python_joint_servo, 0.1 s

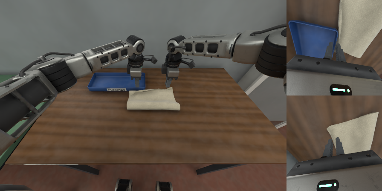R joints 94 16 -113 62 -75 73 -49, 553 -108 916, -1 0 -100, -100 -4 1, 12. L joints 77 11 -79 61 75 -91 -40, 545 58 917, 0 0 -100, -100 -3 0, 12. Torso joints 438. Base. Head 3 49. Camera 118 4 1309, 66 3 -75, 5 -100 0
right.servo_j([1.648, 0.272, -1.979, 1.088, -1.311, 1.271, -0.852])
right.gripper.move(0.012)
left.servo_j([1.336, 0.194, -1.374, 1.059, 1.301, -1.585, -0.700])
left.gripper.move(0.012)
torso.move(0.438)
base.move(0.000, 0.000, 0.000)
head.move(0.052, 0.849)

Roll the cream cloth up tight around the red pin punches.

right.servo_j([1.692, 0.299, -1.984, 1.151, -1.298, 1.282, -0.826])
left.servo_j([1.354, 0.220, -1.360, 1.123, 1.313, -1.621, -0.667])
